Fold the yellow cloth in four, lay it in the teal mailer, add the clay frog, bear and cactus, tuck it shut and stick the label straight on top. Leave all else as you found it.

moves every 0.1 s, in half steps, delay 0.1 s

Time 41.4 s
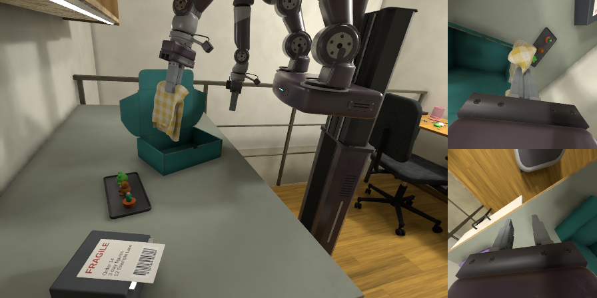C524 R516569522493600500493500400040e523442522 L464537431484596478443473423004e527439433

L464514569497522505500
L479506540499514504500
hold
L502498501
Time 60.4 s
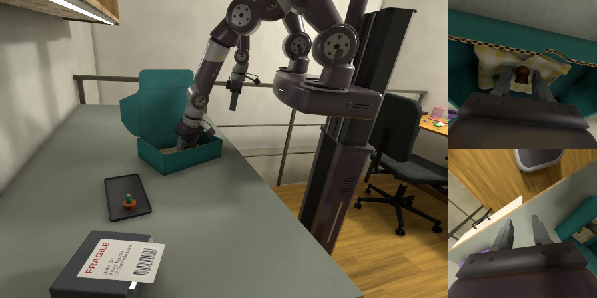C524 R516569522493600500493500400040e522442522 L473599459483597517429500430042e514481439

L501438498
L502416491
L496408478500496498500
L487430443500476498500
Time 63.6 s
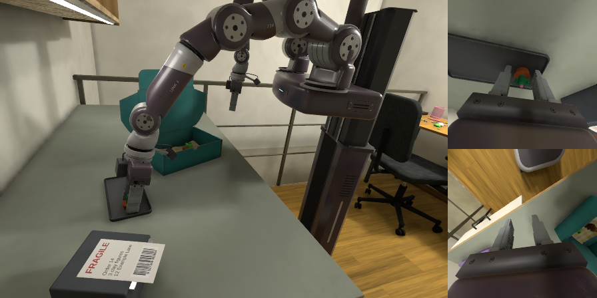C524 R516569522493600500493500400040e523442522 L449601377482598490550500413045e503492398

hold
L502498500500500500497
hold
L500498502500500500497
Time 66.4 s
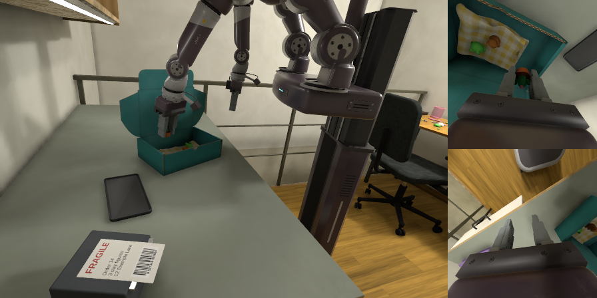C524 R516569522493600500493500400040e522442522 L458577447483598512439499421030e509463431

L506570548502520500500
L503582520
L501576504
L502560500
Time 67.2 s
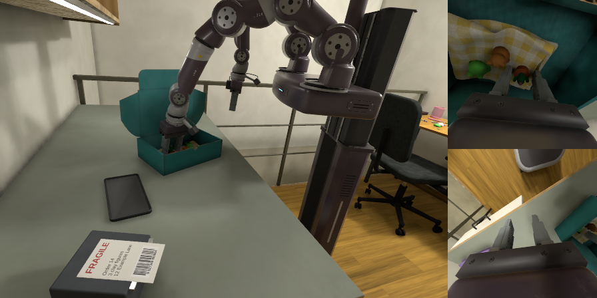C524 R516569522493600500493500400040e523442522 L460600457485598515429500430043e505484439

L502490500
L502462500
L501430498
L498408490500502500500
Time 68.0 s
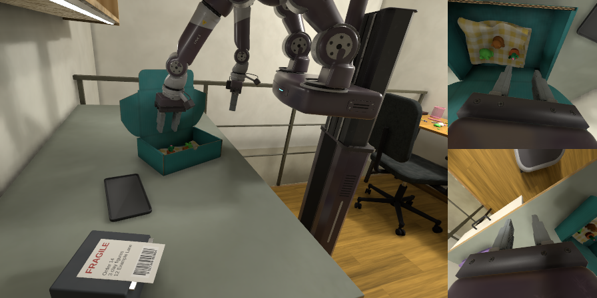C524 R516569522493600500494500400040e522442522 L456573450482597514416492446043e510464435

R458458472501466498503e512464476 L456426416479578522500e508484473
R461460475500468498500 L466446441484558517500
R474474486501478498500 L478468471492536510500
R481482490500482498500 L484478486494526508500
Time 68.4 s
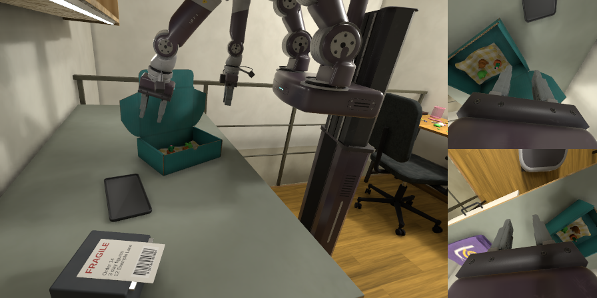C524 R509561517495600500515501401043e525436518 L447560435475596514403476493043e513458426

R482482488498482499500e503494495 L483478490494522508500e494490493
R484482486498484500500 L485480489496522507500
R482480486500484500500 L484480487496522507500
R482480486501484498500 L486480487496522507500
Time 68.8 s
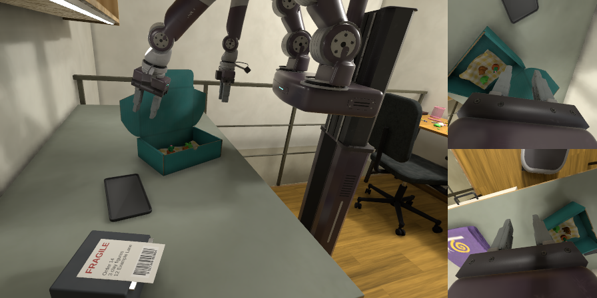C524 R504558515496600499527500404043e526433516 L443556433473595515405471511043e513456424

R482478488500482498500 L483478490496522507500
R461464477500468498500 L461466508497540513500
R434444461501450498500 L430448534500564523500
R429440456503446497500 L421446547502568524500
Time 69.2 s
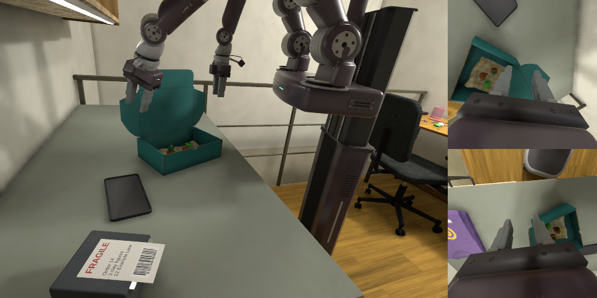C524 R497551510498600499547500412043e528431514 L435549434469593521414463537043e512457422

R439450462503454497500 L433458546501558520500
R461470477501472498500 L461474533502536514500
R488488493500488498500 L487488516502514508500
hold
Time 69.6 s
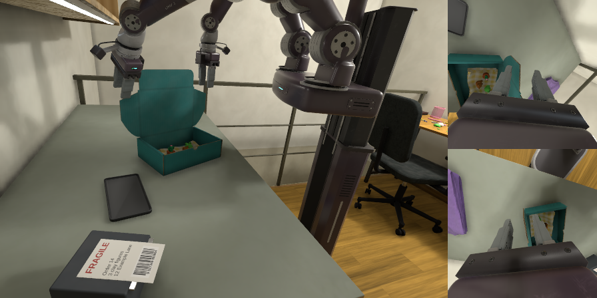C524 R485542503500600500570500429043e529430510 L423542442468589533438454563043e507463423

R504498501 L504496501
hold
hold
L500500500
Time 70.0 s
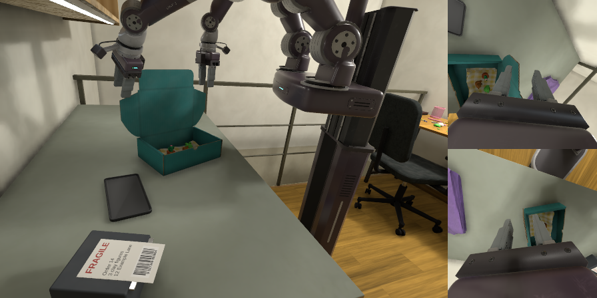C524 R486542503500600500570500429043e529430510 L424542442467588534438453563043e507463422

R500500502
hold
hold
R498520492500500500497 L499510504500498500500
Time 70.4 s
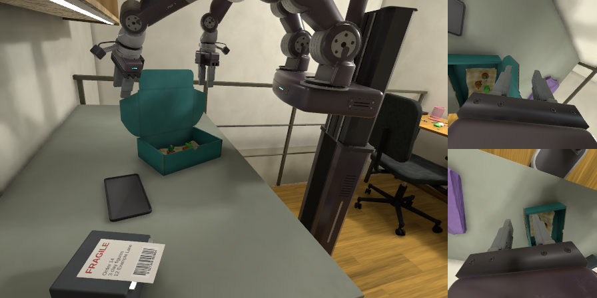C524 R485542504500600500570500429043e528430511 L423542442467588534438453563043e507463422

R494542485500502500483 L496522507
R495554489 L495532505500498498500
R501554496499500502484 L498534500498498499500
R504540501 L502530500497500497500
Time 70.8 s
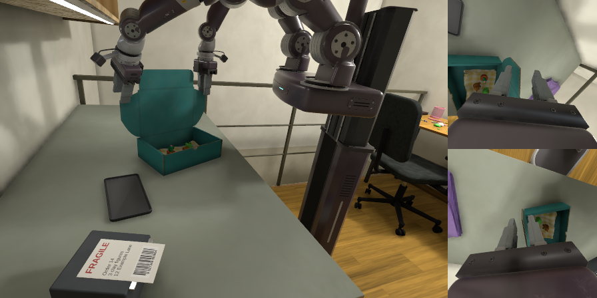C524 R484552501501600500570499428012e523435509 L422548443468589533437454562043e505467423

R505522503500500500491 L506524500497500497500
R500508502 L506516500496500499500
R500506502502500501500 L506510499495500497496
R506506499507500504500 L507506494495500495500
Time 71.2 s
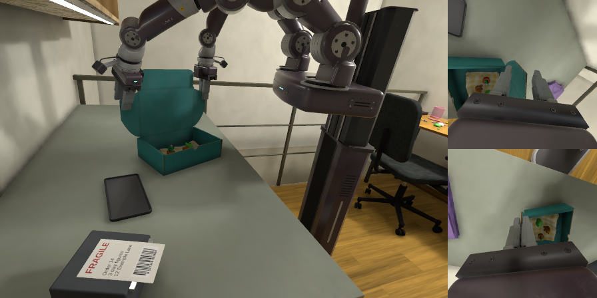C524 R484555502500600500570500428006e520438508 L423553443469590530436457564043e503470424

R511506493511500510500 L510502489494500493484
R517508487516500514500 L517500485491500490500
R522510482519500518500 L522500482489500488484
R522510480519500518500 L522502482489500488500
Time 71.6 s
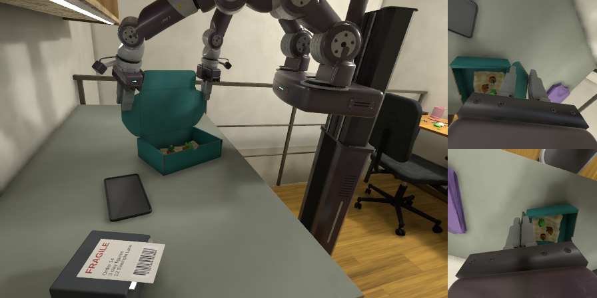C524 R486556500491599509569513429006e523437504 L426554440475593525434464566014e503470424

R516512483516500514500 L518502483489500490488
R510510491510500508500 L510502491492500494500
R505504497503502503500 L504500499497496495500
R509506494497520505500 L509502496502478493500
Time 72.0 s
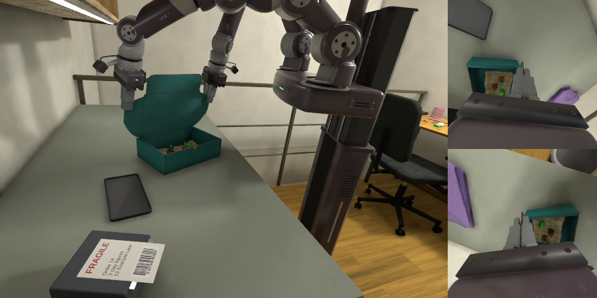C524 R489557496482597518567526430006e527438497 L428555437481596519431473568002e503470424

R515508486492542508500 L520504491508458492500
R518512473486566512500 L533506485514432488500
R519514460484588517500 L544510487516412483500
R511514454482598519500 L550510493517404479500
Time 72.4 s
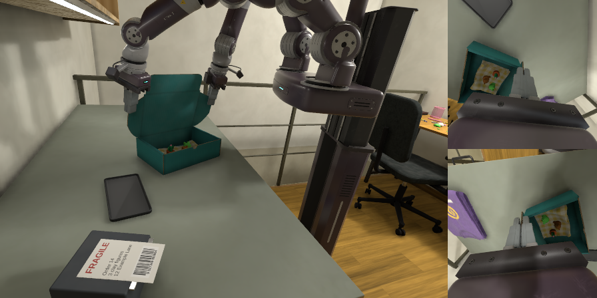C524 R492558492482597519533524409006e529439495 L433556434480596519409475533002e504467423

R502512450480600520500 L554510503519400479500
R491510451478598520500 L553506513519402479500
R484508455478596520500 L549504521517406479500
R484508463485580520500 L540506521519422485500
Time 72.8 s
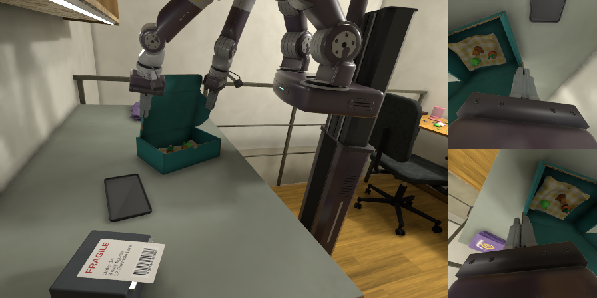C524 R491560481482596519458510410006e531443489 L444558435480596519410489458002e509460423

R488512470493562520500e497524474 L536508518520442491500
R499520473504536524500e507530461 L532516504521468503500e506494499
R512528476517514527500 L530526490524488514500
R519532477523502527500 L530532482526498520500
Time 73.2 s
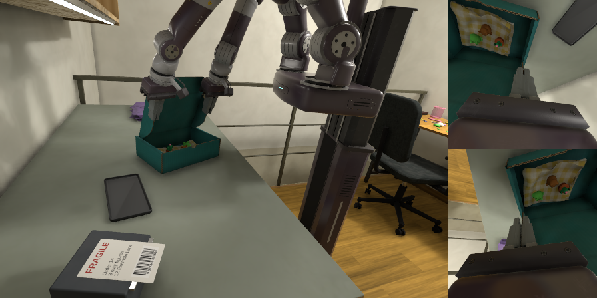C524 R490563475475593527426500432006e531448483 L450561436472592527432501427002e513456422

R517532479523498525500 L527532483522502523500
R513530484521498524500 L522532488521504524500
R510526489518498520512 L516528492518504520500
R504514493511498512500 L510514498509502512500
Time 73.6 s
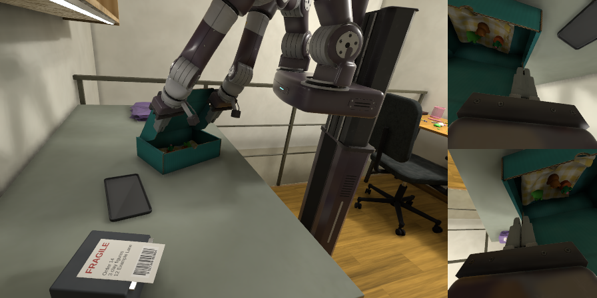C524 R494570471459581542426498433006e536460472 L454568432458580542432503426002e520465415

R505500495505500505500
R514478492e502502493 Le511510501
R529458486e524466498
R544434480500496498500
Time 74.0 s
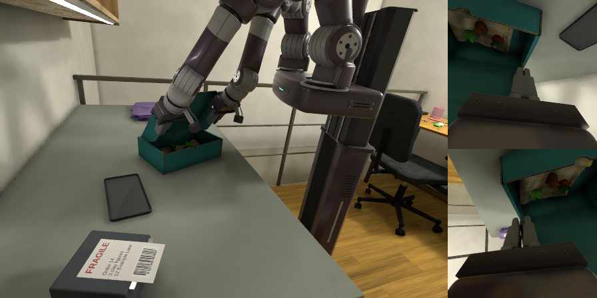C524 R496569469456578545426498433018e539463468 L455570432456578545432503427002e522469413

R546418488501488496493
R519418526507454486500 L500500502500500502500
R486422568512418474496
R471428588515402469500
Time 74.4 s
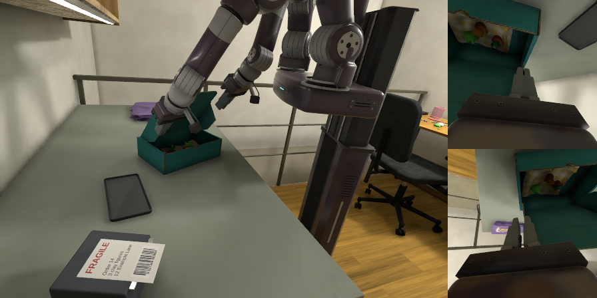C524 R502552471452580535446504416006e548447474 L455570431455578544432502427002e523469413

R469440587517402469500
R454478563514418476500 L502498501
R433518538512434481500
R417552513509450485500
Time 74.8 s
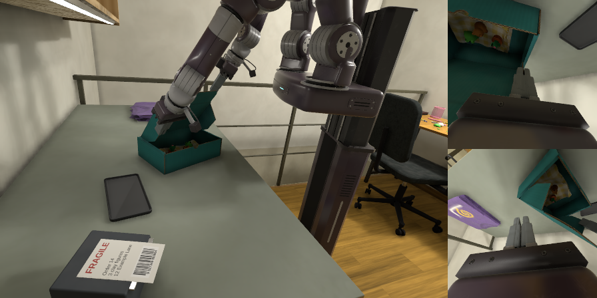C524 R492545486454588510512517402006e548432498 L455569432455578544432502427002e523469413

R410574496506462490494
R409582490506466490500
R411580492504468493500
R419570492502470493500
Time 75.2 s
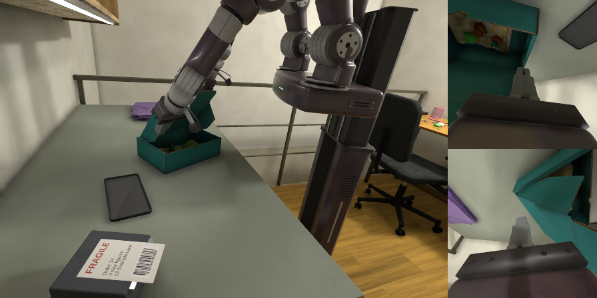C524 R472561486461592502542519411000e528444498 L455570432455578544432502427002e523469413

R430560491503474495500
R438552493503478495500
R455540493501482498500
R469530493502488500500
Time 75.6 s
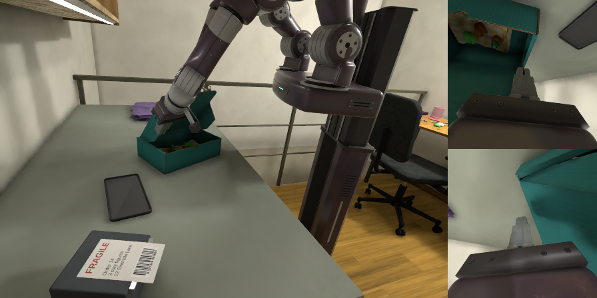C524 R459575485467594497558518421000e509457496 L455570432455578544432502427002e523469413

R475524492502490500500
R478526493501490498500
R479528491501490496500
R491538482501490496500e490546492 Le500506500
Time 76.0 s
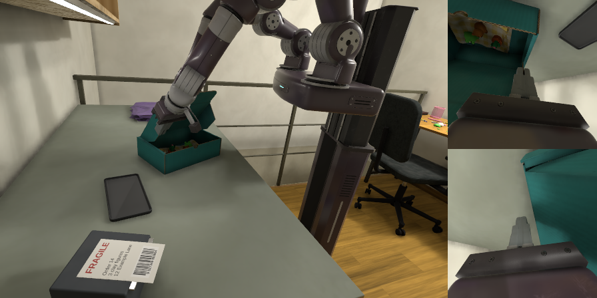C524 R454581483468595495565518426000e504464496 L455569432455578544432502427002e523469413

R502546477501490496500e499550488
R507526486
hold
hold
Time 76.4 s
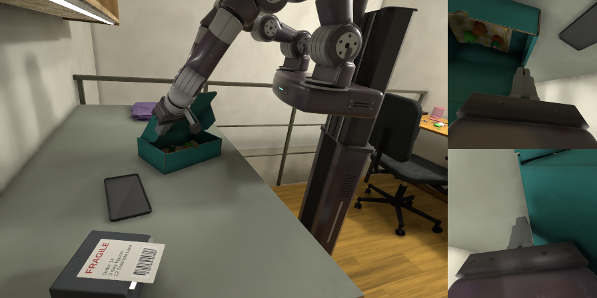C524 R454588480471595494569517430000e502472494 L455570432456578544432502427002e524470413

R498500500
R498500500
hold
L500496502500500502518
L502494500
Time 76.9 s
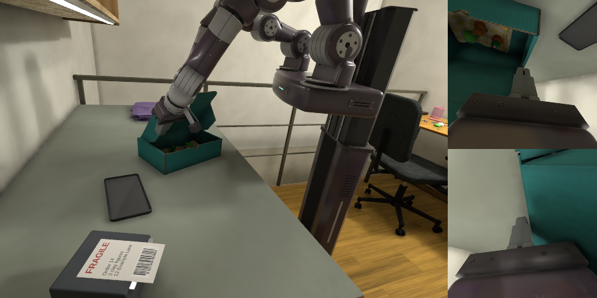C524 R454589480471595494569517430000e502472494 L455570432456578544432502427002e524470413

L506492499
L513480493
L521466486500500500496
L541448490
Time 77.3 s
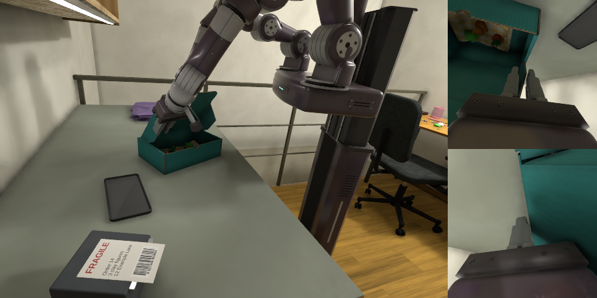C524 R454589480471595494569517430000e502472494 L456568431455578544432502427020e525468413

L556434502500500498493
Re498506500 L565428520497500497500e552424518
L569428536495502495492e556422525
Re500502500 L568432547494504493500e551420528
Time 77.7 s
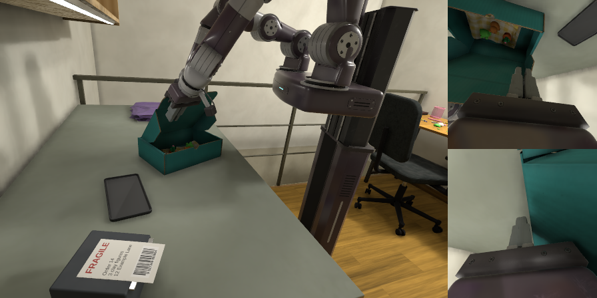C524 R454589480471595494569517430000e502472494 L467554431455579543432501427007e536455415

Re502502500 L563434554494502491500e539416529
Re502502500 L553442563491502488500e521418534
Re502502500 L540452568486504485500e501424537
Re502502500 L529464565486506485500e492440533
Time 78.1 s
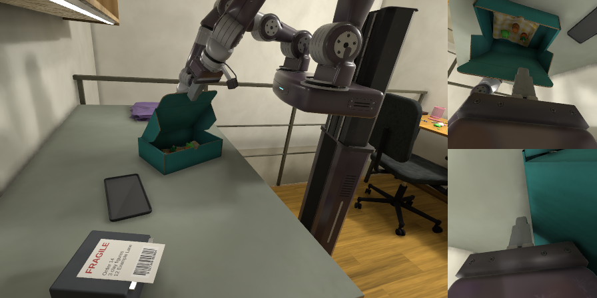C524 R454589480470595494569517430000e502472494 L480540441460583538432500427000e546437421

Re502502500 L519472551491504488500e492460527
L511484528e495480514
L507494511500502498500
hold
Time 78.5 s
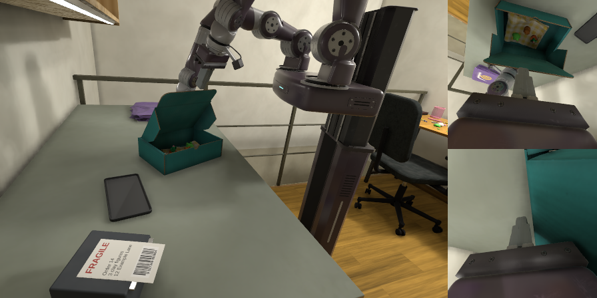C524 R454589480470595494569517430000e502472494 L484534452467589532430500428000e546428427

hold
hold
hold
L502498501
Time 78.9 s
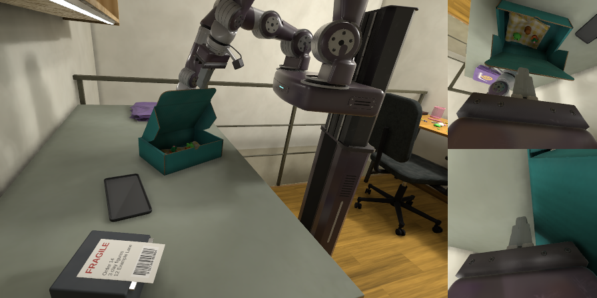C524 R454589480470595494569517430000e502472494 L484534452468589532430500429000e545427427

hold
L503498503
hold
hold
hold
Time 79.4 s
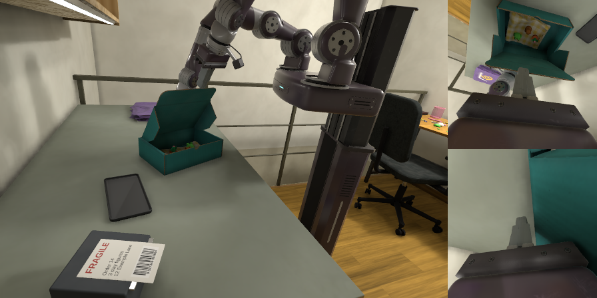C524 R454589480470595494569517430000e502472494 L485534452468589532430500429000e545427427

L500500502500502500500
L497502505500504500500
L499512502
L502522500
L510534491
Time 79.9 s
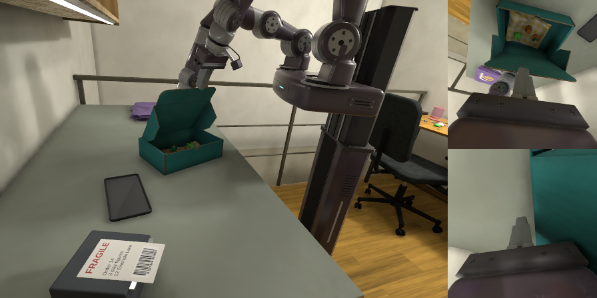C524 R454589480470595494569517430000e502472494 L484536453468589533428500430000e544429428

L519544485
L517554487
L514552490
L511550495
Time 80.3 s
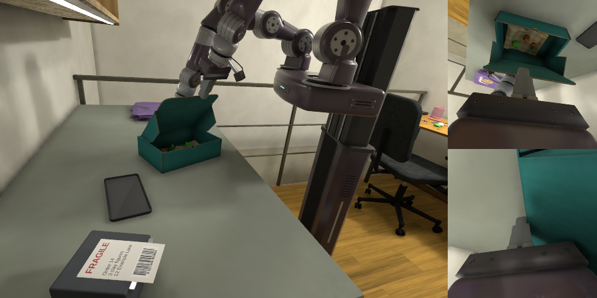C524 R454589480470595494569517430000e502472494 L487543449468589533428500430000e544434426

L506550500
L501550504502502501500e484542500
L500548506e479538499
Re500506498 L498546509503500503500e486542502
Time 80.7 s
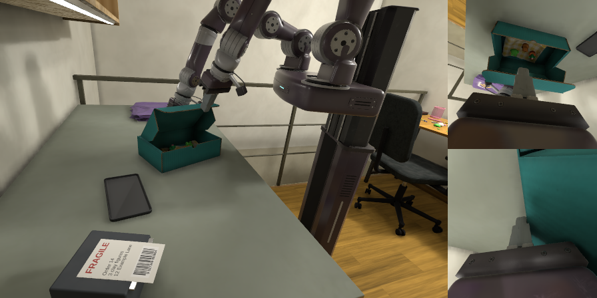C524 R454588480470595494569517430000e502472494 L489553447468589533428500430000e543442425

L497542511503500505500
L493536512503500505500
L489532515503500503500
L487526516505500503500e481528505
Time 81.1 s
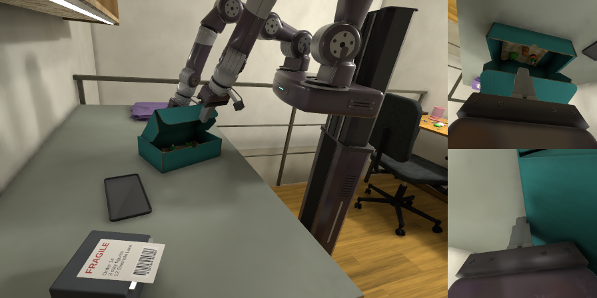C524 R454588480470595494569517430000e502472494 L488563449466587535428500431000e541451426

L491518513504496501500e483516504
L509488494505480495500
L527454477509460485510
L530430472512440476506
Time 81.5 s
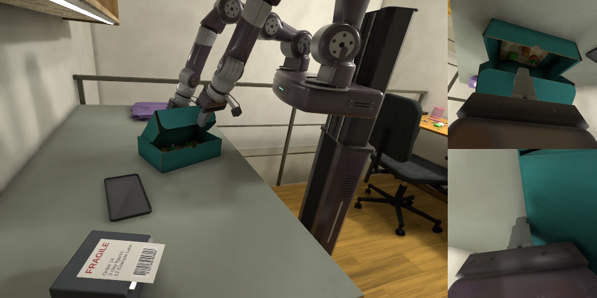C524 R454589480470595494569517430000e502472494 L487565450464586535433503426000e539453426

L525422477515426469500
L512430491516424467500
L500444502514426467506
L492456510513432470540e467442517
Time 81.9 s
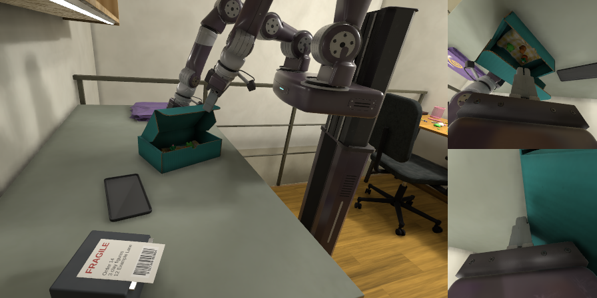C524 R454589480470595494569517430000e502472494 L492550445466590527480521404002e542435426

Re502502500 L484474519512440474540e466468519
L478492526511448479511
L474498529510452481500
L471502532510452481528
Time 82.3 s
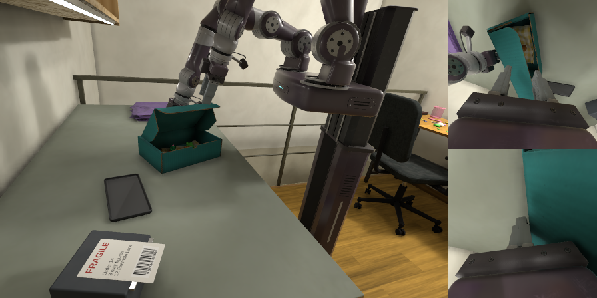C524 R454589480470595494569517430000e502472494 L488544448474594520529528408045e534427431

L464506536511450479500
L463508534510452481500
L478504520505470488500
L496500507
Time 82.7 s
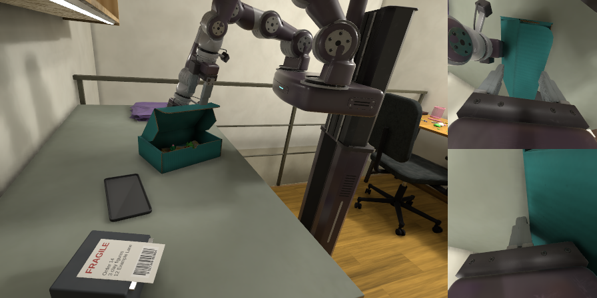C524 R454589480470595494569517430000e502472494 L481546456481596519563526427073e527430436

hold
hold
hold
L500498502500498500500
